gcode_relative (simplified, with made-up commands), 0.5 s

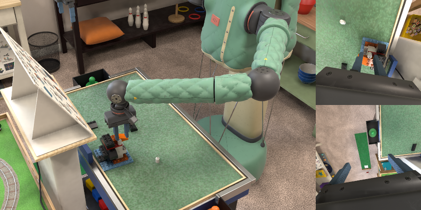R 774 -411 370, 0 0 -100, 0 100 0, 110. L 899 238 145, 0 0 -100, 98 -20 0, 29. Base. Camera 1488 1254 1198, -48 -63 -61, -80 60 1

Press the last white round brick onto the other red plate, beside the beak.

T1 G91 G1 X-0.5 Y0.1 Z0.4
T2 G91 G1 X-49.5 Y39.7 Z-18.7 A0.0 B-0.2 C-1.5 S29.8
